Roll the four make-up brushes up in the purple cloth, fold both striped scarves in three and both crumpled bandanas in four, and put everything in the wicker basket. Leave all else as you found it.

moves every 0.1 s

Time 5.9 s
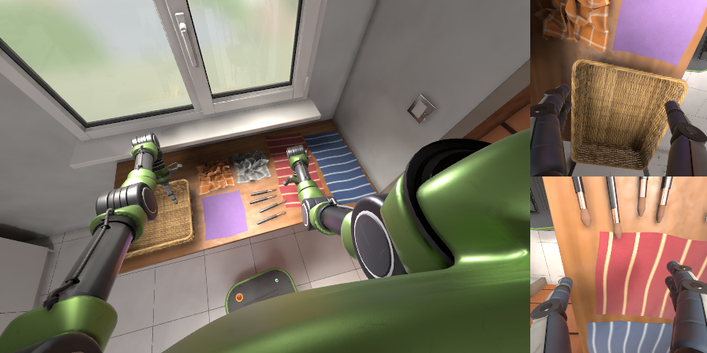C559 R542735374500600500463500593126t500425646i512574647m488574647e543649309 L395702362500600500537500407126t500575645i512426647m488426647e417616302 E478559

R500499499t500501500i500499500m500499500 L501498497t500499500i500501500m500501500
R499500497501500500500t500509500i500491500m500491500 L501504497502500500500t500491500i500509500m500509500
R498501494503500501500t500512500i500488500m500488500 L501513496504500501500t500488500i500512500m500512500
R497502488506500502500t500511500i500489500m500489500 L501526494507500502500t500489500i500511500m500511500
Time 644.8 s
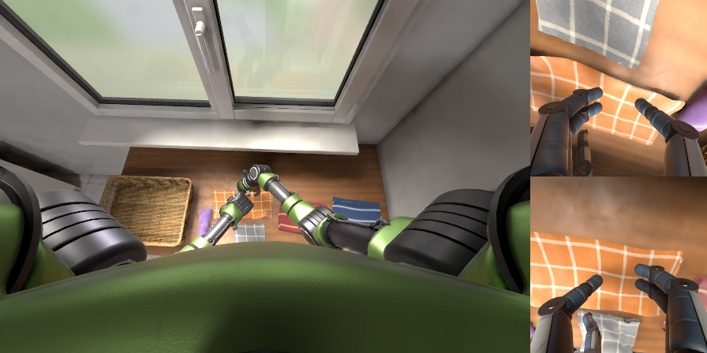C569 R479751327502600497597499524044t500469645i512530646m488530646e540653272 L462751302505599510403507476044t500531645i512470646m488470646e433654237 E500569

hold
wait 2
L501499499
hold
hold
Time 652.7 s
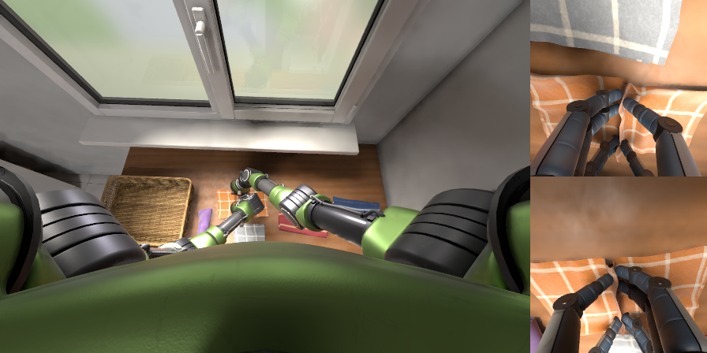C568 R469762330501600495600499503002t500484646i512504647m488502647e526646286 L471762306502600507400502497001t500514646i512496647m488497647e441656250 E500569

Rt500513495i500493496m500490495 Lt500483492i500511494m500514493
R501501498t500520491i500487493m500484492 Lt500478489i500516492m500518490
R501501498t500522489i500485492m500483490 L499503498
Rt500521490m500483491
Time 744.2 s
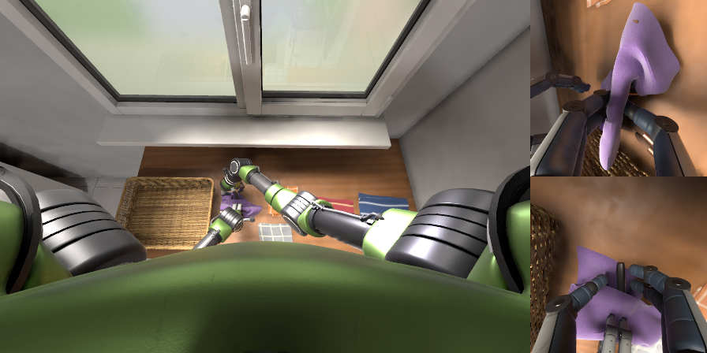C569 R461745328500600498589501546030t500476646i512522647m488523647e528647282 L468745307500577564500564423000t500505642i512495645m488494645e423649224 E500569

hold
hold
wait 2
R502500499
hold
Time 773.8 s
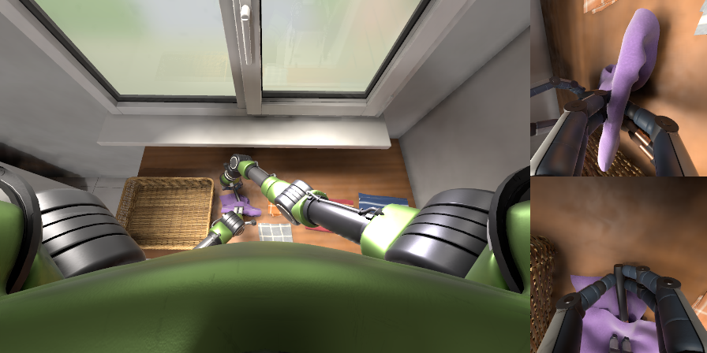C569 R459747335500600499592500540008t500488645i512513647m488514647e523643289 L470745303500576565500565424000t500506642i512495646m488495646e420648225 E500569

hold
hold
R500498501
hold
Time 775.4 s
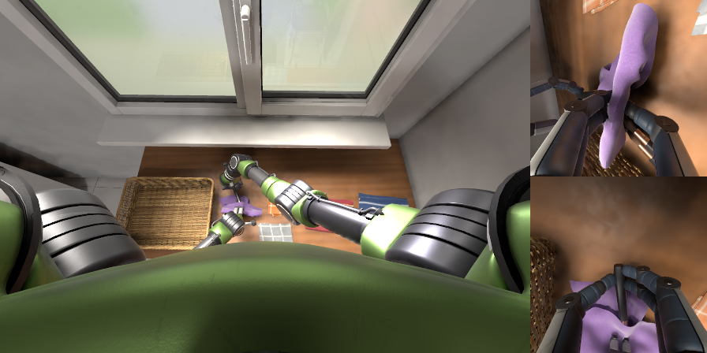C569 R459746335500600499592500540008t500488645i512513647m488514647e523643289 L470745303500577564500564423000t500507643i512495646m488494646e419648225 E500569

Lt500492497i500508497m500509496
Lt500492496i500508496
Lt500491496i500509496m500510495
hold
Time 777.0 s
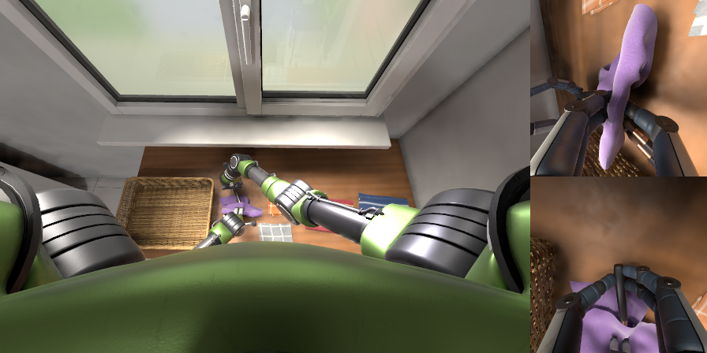C569 R459746335500600499592500540008t500488645i512513647m488514647e523643289 L470745302500577564500564423000t500506643i512495646m488495646e419648225 E500569

R500499500 L502499496
L503500496
R500499501 L503500496m500513494
L502500495
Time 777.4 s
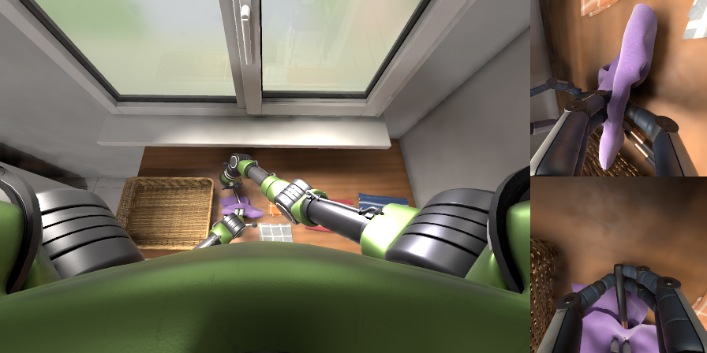C569 R459746336500600499592500540008t500488645i512513647m488514647e523643289 L471745301500577564500564423000t500506643i512495646m488495646e418648226 E500569

L502499496
L502499496
hold
hold
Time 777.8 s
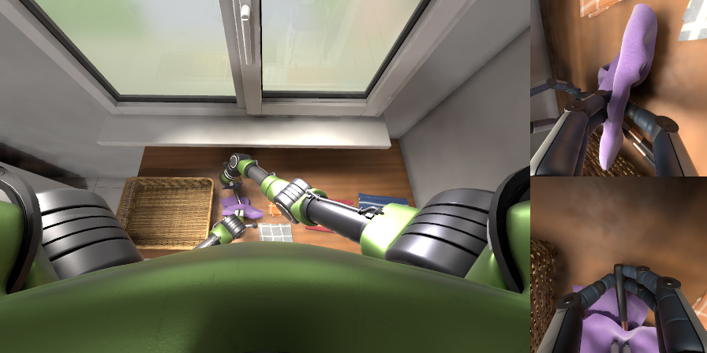C569 R459746336500600499592500540008t500488645i512513647m488514647e523642290 L471745300500577564500564423000t500506643i512495646m488495646e417648226 E500569

hold
hold
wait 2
R501499499500499500500
R501499499500497500500
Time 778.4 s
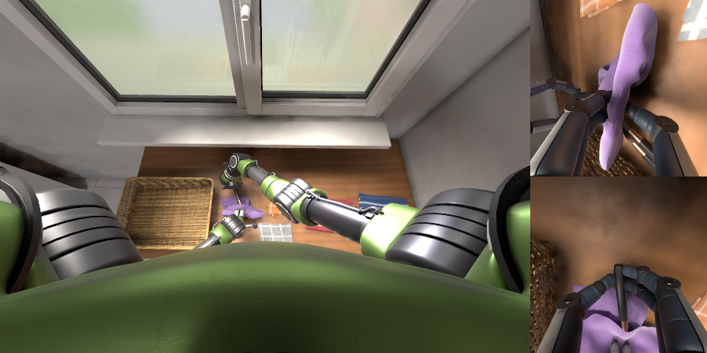C569 R459746336500600499592500540008t500488645i512513647m488514647e523642290 L471745300500577564500564423000t500506643i512495646m488495646e417648226 E500569

R501499499500493500500
R501499500501489500500
R501499500501486500500
R502499499501484500500
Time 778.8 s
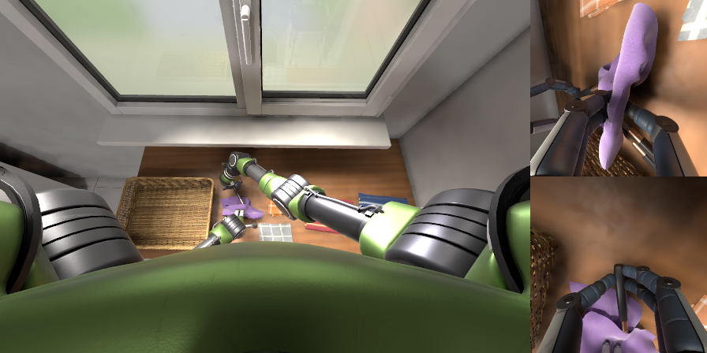C569 R459746336500600500586500552008t500488645i512513647m488514647e521641292 L471745300500577564500564423000t500506643i512495646m488495646e417648226 E500569

R503499499501483500500
R504499498501482500500
R503498499501482500500
R504497498501481500500
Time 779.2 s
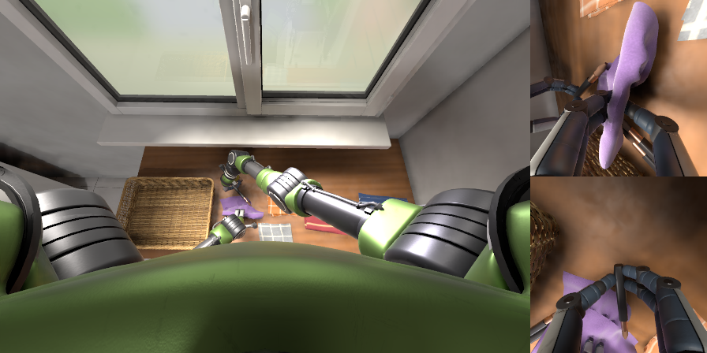C569 R460746336500600501573499568008t500488645i512513647m488514647e518637296 L471745300500577564500564423000t500506643i512495646m488495646e417648226 E500569

R504497498501481500500
R506497497501482499500
R506497497501482499500
R507497496501483499500
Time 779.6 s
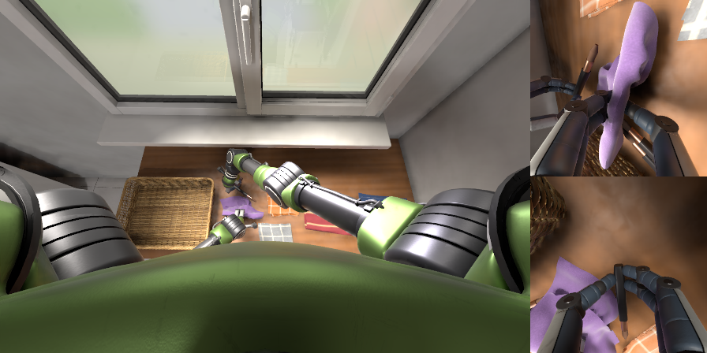C569 R461746335500600503556498583008t500488645i512513647m488514647e515634299 L471745300500577564500564423000t500506643i512495646m488495646e417648226 E500569

R506497496501485500500
R505497496501488500500
R504497497501491500500
R503498498
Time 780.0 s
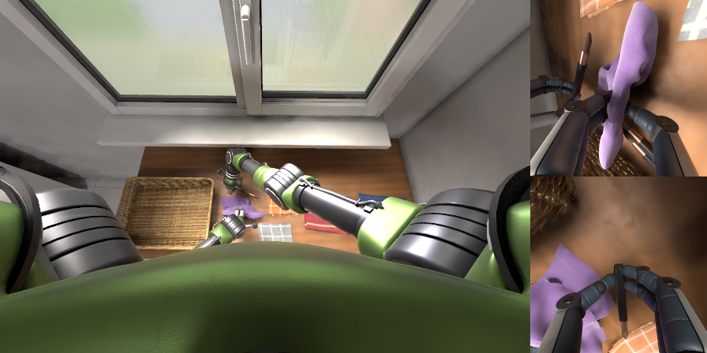C569 R463745335500600504545497589008t500488645i512513647m488514647e516635298 L471745300500577564500564423000t500506643i512495646m488495646e417648226 E500569

hold
hold
hold
hold
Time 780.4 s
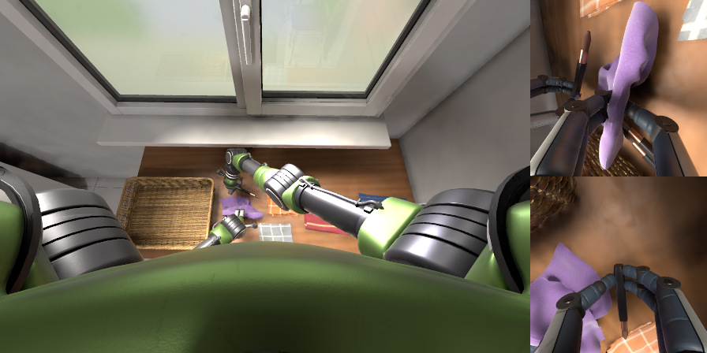C569 R463745335500600504543497590008t500488645i512513647m488514647e516635298 L471745300500577564500564423000t500506643i512495646m488495646e417648226 E500569

hold
hold
R507498499501498500500 Lt500487494
R515496498502495499500
R528493497503491499500
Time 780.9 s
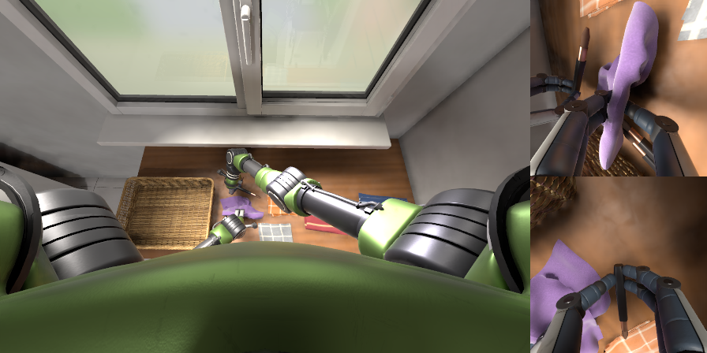C569 R464745335500600504542496591008t500488645i512513647m488514647e519638295 L471745300500577564500564423000t500506643i512495646m488495646e417648226 E500569

R537491495504488499500
R545490493504485499500
R548490491505484498500
R549492489505483498500
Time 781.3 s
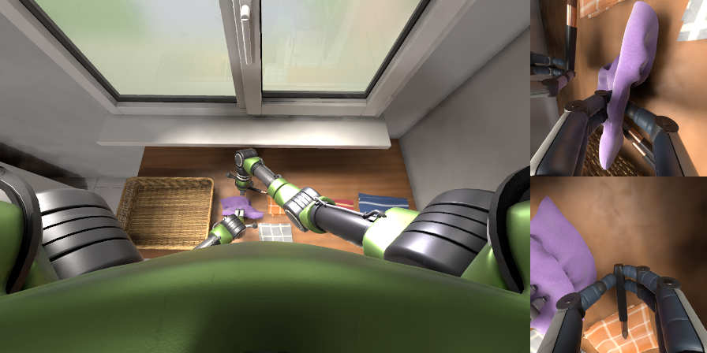C569 R478741333500600509526491596008t500488645i512513647m488514647e531648283 L471745300501577564500564423000t500506643i512495646m488495646e417648226 E500569

R549494488505484498500
R549496487504487498500
R548498485503491498500
R547499482501494498500
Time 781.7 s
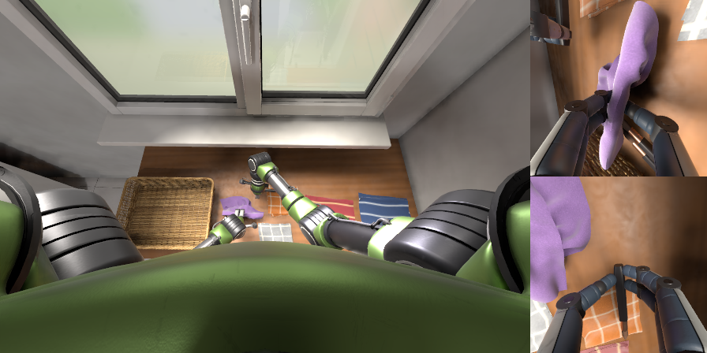C569 R492740330499599514511486598008t500488645i512513647m488514647e543654271 L471745300500577564500564423000t500506643i512495646m488495646e417648226 E500569

R546500479
R546500475500497499500
R546500472
R545500470500498499500
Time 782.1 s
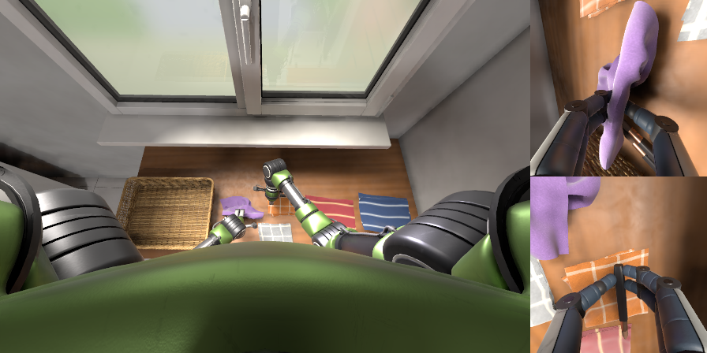C569 R510740321500599514506486599008t500488645i512513647m488514647e552656259 L471745300500577564500564423000t500506643i512495646m488495646e417648226 E500569

R544500468500498499500
R543500467500497499500
R542500466500497499500
R541500467
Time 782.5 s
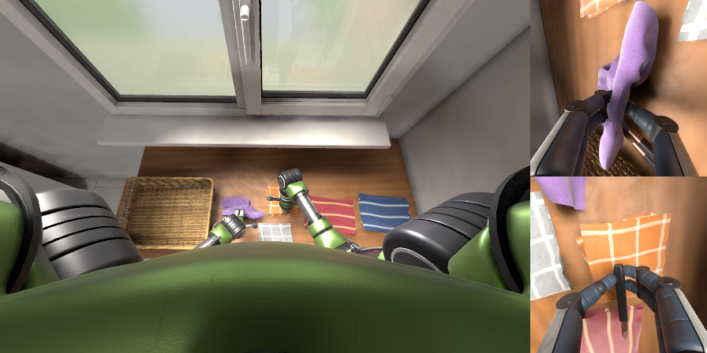C568 R525740311500599514503486599008t500488645i512513647m488514647e559656245 L471745300500577564500564423000t500506643i512495646m488495646e416648227 E500569

R541501467500498499500
R541502466499499499500
R541502465498499499500
R541504465497500499500
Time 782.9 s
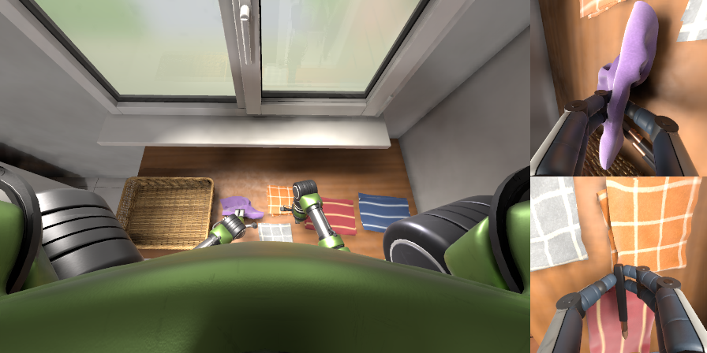C568 R539741299500599513501487599008t500488645i512513647m488514647e561654231 L471745300500577564500564423000t500506643i512495646m488495646e416648227 E500569

R540505464497500499500
R539508463496500499500
R536509462
R532511461496500500500
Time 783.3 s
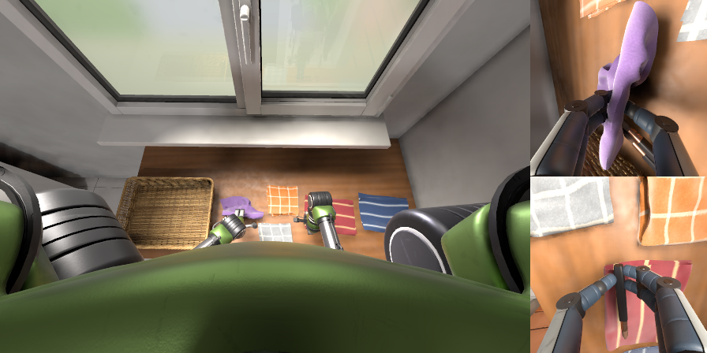C568 R551742289500600510501490600008t500488645i512513647m488514647e557651221 L471745300500577564500564423000t500506643i512495646m488495646e416648227 E500569

R527512460496500499500
R521515461495500499500 Li500513494
R515518463494500499500
R509520472495500499500
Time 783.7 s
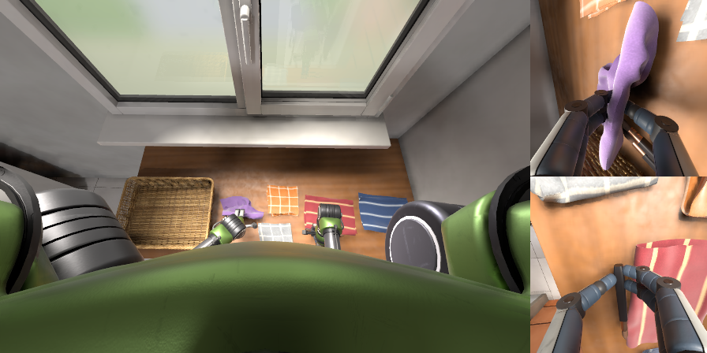C568 R560748274499600504501496600008t500488645i512513647m488514647e549648215 L471745300500577564500564423000t500506643i512495646m488495646e416648227 E500569

R504518483
R502512493498500500500 Lt500487493
R501506498499500500500
hold
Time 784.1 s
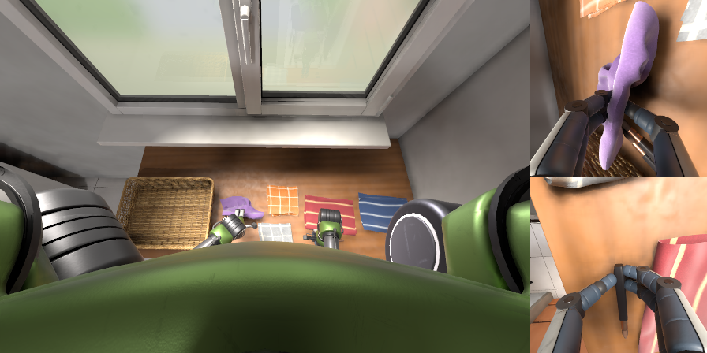C568 R561752269499600501501499600008t500489645i512514647m488514647e548648216 L471745300500577564500564423000t500506643i512496646m488495646e416648227 E500569

hold
hold
R501500500
hold
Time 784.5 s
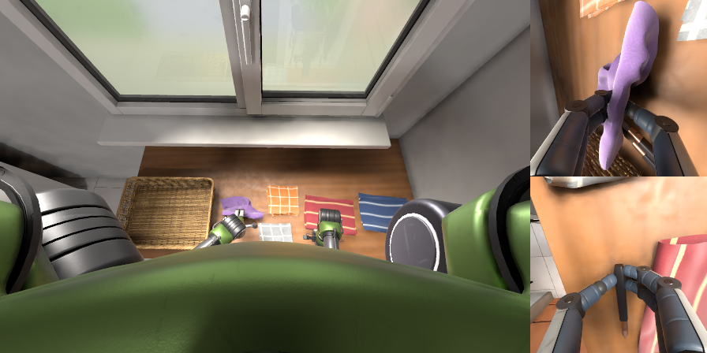C568 R561752269500600501501499600008t500489645i512514647m488514647e548648216 L471745300500577564500564423000t500506643i512496646m488495646e417648227 E500569

hold
hold
R500500500
hold
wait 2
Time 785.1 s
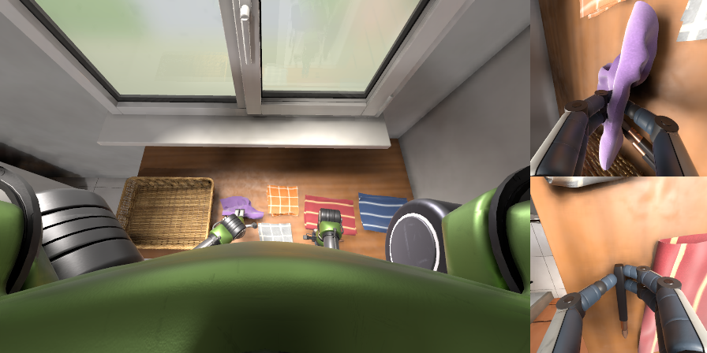C568 R561752269500600501501499600008t500489645i512514647m488514647e548648216 L471745300500577564500564423000t500506643i512496646m488495646e416648227 E500569

hold
hold
hold
hold
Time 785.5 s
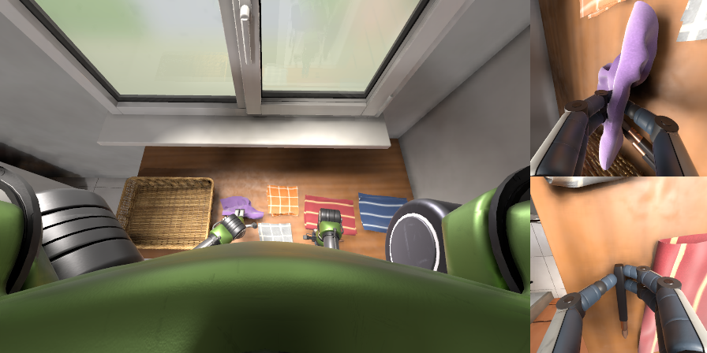C568 R561752269500600501501499600008t500489645i512514647m488514647e548648216 L471745300500577564500564423000t500506643i512496646m488495646e416648227 E500569

hold
Rt500509496i500491497m500492497
Rt500501500i500499500m500499500
Rt500499500i500501500m500501500
Rt500498500i500503500m500503500
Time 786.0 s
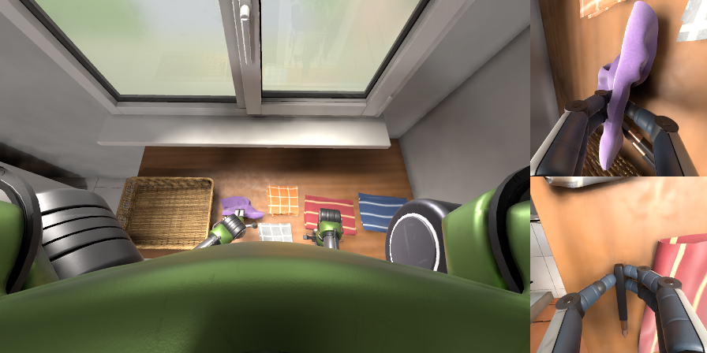C568 R561752269500600501501499600010t500488645i512515647m488515647e548648216 L471745300500577564500564423000t500506643i512496646m488495646e416648227 E500569

Rt500497500i500504500m500504500
Rt500492500i500507500m500507500
Rt500492500i500505499m500504499
Ri500502499
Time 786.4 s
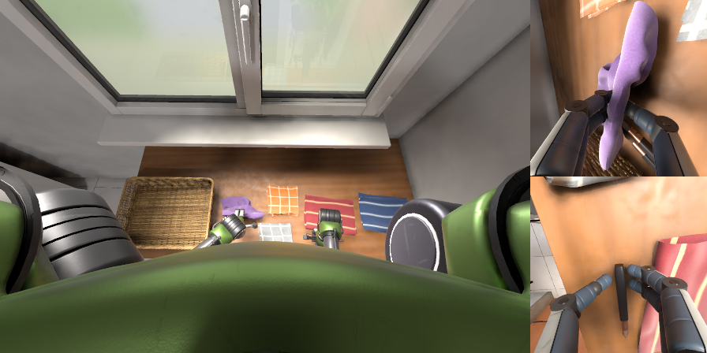C568 R561752269500600501501499600023t500481645i512521647m488521647e548648216 L471745300500577564500564423000t500506643i512496646m488495646e416648227 E500569

hold
hold
hold
hold
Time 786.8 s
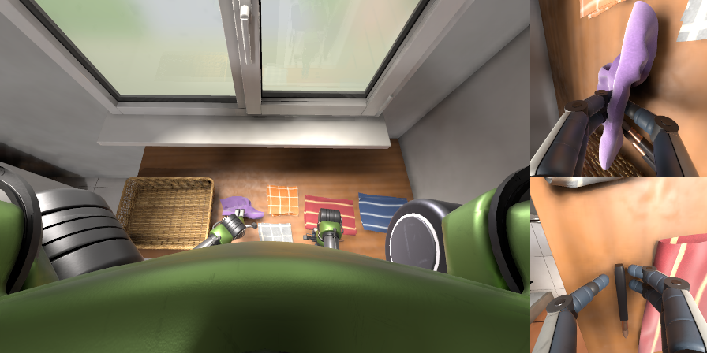C568 R561752269500600501501499600026t500478645i512521646m488521646e548648216 L471745300500577564500564423000t500506643i512496646m488495646e416648227 E500569

hold
hold
hold
hold
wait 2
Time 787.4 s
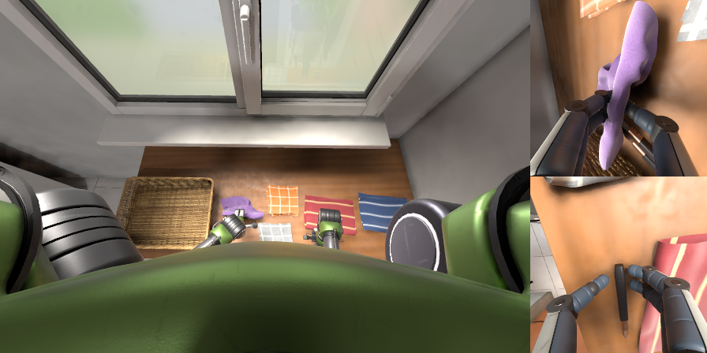C568 R561752269500600501501499600026t500478645i512521646m488521646e548648216 L471745300500577564500564423000t500506643i512496646m488495646e416648227 E500569

hold
hold
hold
hold
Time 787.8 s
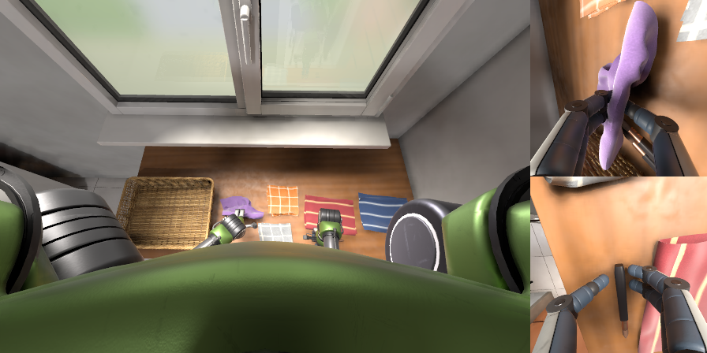C568 R561752269500600501501499600026t500478645i512521646m488521646e548648216 L471745300500577564500564423000t500506643i512496646m488495646e416648227 E500569

hold
hold
hold
hold
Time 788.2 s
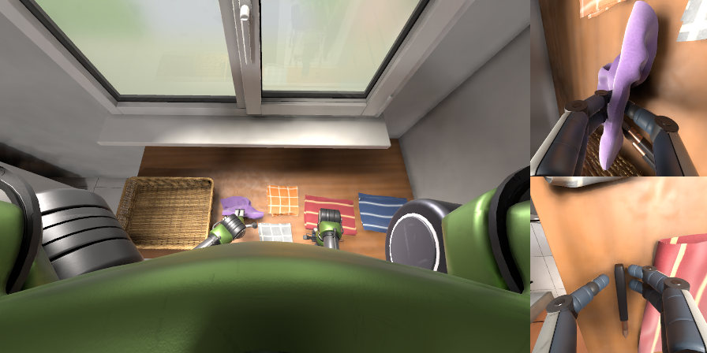C568 R561752269500600501501499600026t500478645i512521646m488521646e548648216 L471745300500577564500564423000t500506643i512496646m488495646e416648227 E500569

hold
hold
hold
hold
hold
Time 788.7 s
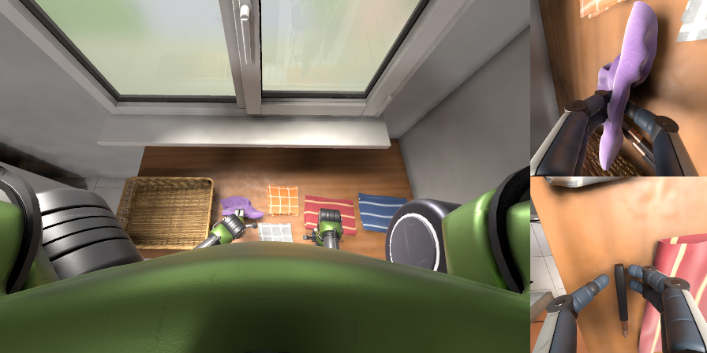C568 R561752269500600501501499600026t500478645i512521646m488521646e548648216 L471745300500577564500564423000t500506643i512496646m488495646e416648227 E500569

hold
hold
hold
hold
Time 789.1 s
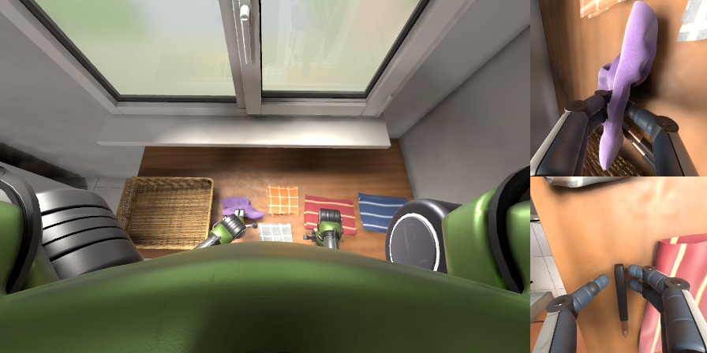C568 R561752269500600501501499600026t500478645i512521646m488521646e548648216 L471745300500577564500564423000t500506643i512496646m488495646e416648227 E500569

R499500500t500498500i500502500m500501500
R499496500501500500500t500490500i500510500m500510500
R497490500502500500500t500482500i500518500m500518500 Lm500514493
R489484504502500500500
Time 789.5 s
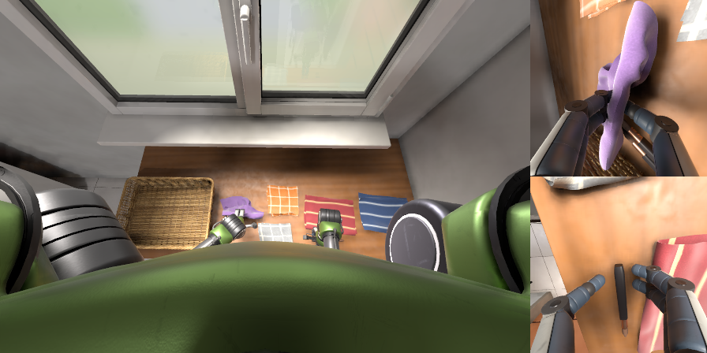C568 R561751269500600502501498600043t500469645i512529646m488529646e548648215 L471745300500577564500564423000t500506643i512496646m488495646e416648227 E500569

R479482509502500500500
R468486512502500500500i500504500
R460493512502500500500
R454498511
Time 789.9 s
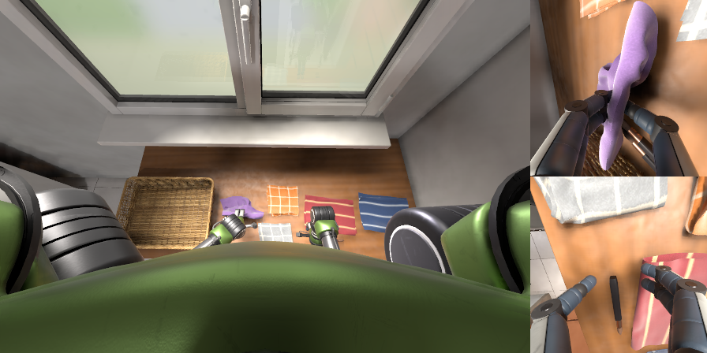C568 R552746273501600504501496600062t500460645i512539646m488539646e559647214 L471745300500577564500564423000t500506643i512496646m488495646e416648227 E500569

R450500508501500501500
R449501506
R451502504
R456506502
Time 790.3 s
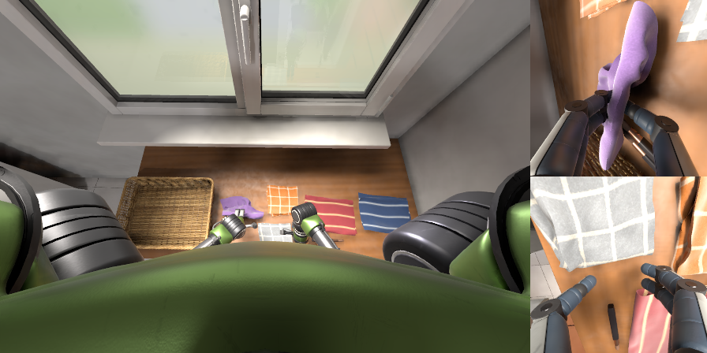C568 R535746275501600505501495600062t500460645i512539646m488539646e572650223 L471745300500577564500564423000t500506643i512496646m488495646e416648227 E500569

R463510501498500501500
R473515501
R482516501497500501500
R491512500
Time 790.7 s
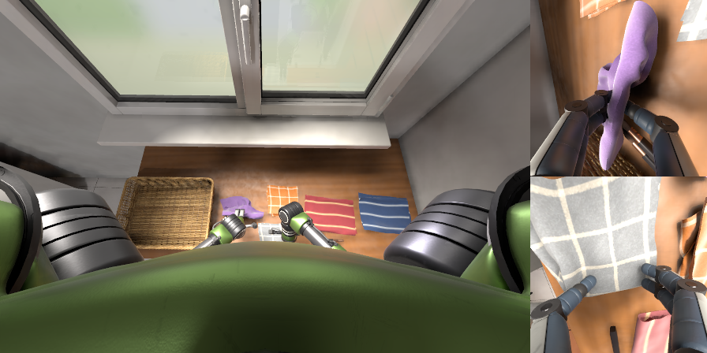C568 R525750276501600503501497600062t500460645i512539646m488539646e572653233 L471745300500577564500564423000t500506643i512496646m488495646e416648227 E500569

R496506500
hold
hold
hold
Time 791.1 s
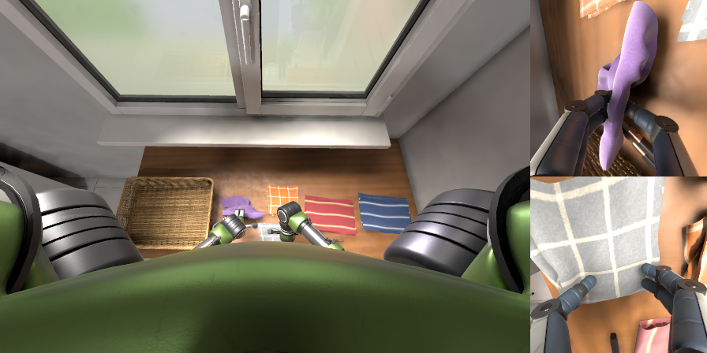C568 R524752276500600502501498600062t500460645i512539646m488539646e571653234 L471745300500577564500564423000t500506643i512496646m488495646e416648227 E500569

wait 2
R500500500
hold
R500501500
hold
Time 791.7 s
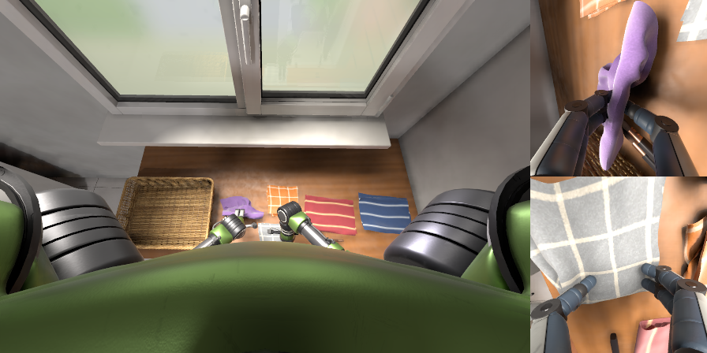C568 R524752276500600502501498600062t500460645i512539646m488539646e571653234 L471745300500577564500564423000t500506643i512496646m488495646e416648227 E500569

R500502500
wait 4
Rt500500501m500500501
hold
hold
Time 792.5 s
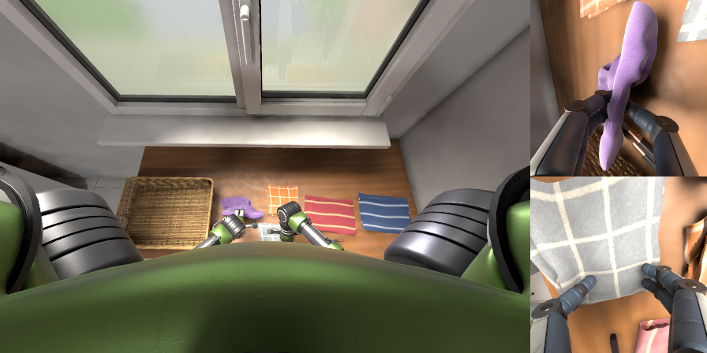C568 R524752276500600502501498600062t500460646i512539646m488539647e571653234 L471745300500577564500564423000t500506643i512496646m488495646e416648227 E500569

hold
R501501500
R503501500i500501501
R506501500
